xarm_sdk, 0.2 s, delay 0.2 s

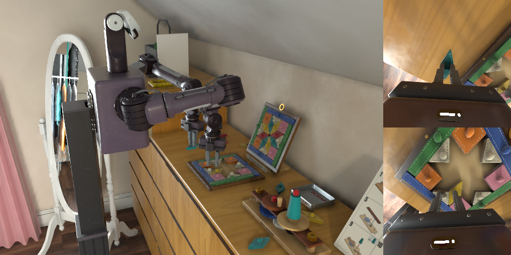R 433 6 1083, 1 1 -100, 77 -63 0, 28. L 421 219 1098, 0 0 -100, 46 -89 0, 14. Base. Camera -130 -1228 1759, 33 88 -35, 93 -36 -2
right.set_servo_cartesian([432.7, 5.9, 1083.0, 179.9, -0.6, 50.7])
right.set_gripper_position(215)
left.set_servo_cartesian([421.2, 218.8, 1098.0, -179.7, -0.1, 27.7])
left.set_gripper_position(104)
base.move(0.0, 0.0, 0.0)

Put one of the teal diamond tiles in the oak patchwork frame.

right.set_servo_cartesian([376.8, -91.0, 1082.6, 180.4, -0.1, 25.3])
left.set_servo_cartesian([434.1, 106.6, 1098.5, -180.1, -0.4, 6.4])
left.set_gripper_position(4)
base.move(0.0, 0.1, 0.0)
